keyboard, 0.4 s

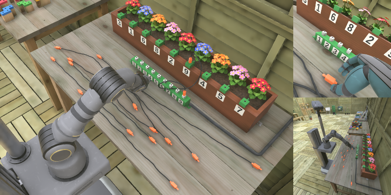R -26 999 833, -24 95 20, 65 0 76, 33, tips 13 16 104, 18 62 105, 3 62 105. Base. Camera 1035, 0 79 61, 100 0 0

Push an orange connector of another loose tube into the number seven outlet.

> a4 f17 w4 x12 thumb 0 4 0 index 0 -6 0 middle 0 -6 0
